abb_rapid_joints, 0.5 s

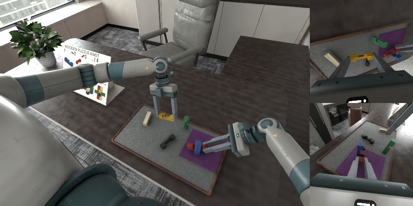R joints 44 49 -62 82 -65 76 -96, 520 -226 49, -29 72 -63, 93 37 0, 21. L joints 61 17 -71 80 -96 90 55, 573 3 86, -30 -26 -92, -1 -96 27, 87. Torso joints 778. Base. Camera 98 -269 746, 57 40 -72, 51 -86 -8
T_ROB_R: MoveAbsJ [44.1,48.8,-62.5,82.0,-65.2,76.1,-95.5], vmax, fine, tool0;
T_ROB_R: g_MoveTo 20.7;
T_ROB_L: MoveAbsJ [60.7,17.4,-70.7,80.4,-96.1,90.5,54.9], vmax, fine, tool0;
T_ROB_L: g_MoveTo 86.9;
Set_torso [778.1];
Set_base [0.0,0.0,0.0];

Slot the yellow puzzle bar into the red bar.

T_ROB_R: MoveAbsJ [44.1,48.8,-62.6,82.0,-65.5,76.0,-95.4], vmax, fine, tool0;
T_ROB_R: g_MoveTo 10.6;
T_ROB_L: MoveAbsJ [52.2,23.2,-64.9,104.8,-109.6,67.3,32.2], vmax, fine, tool0;
T_ROB_L: g_MoveTo 76.9;
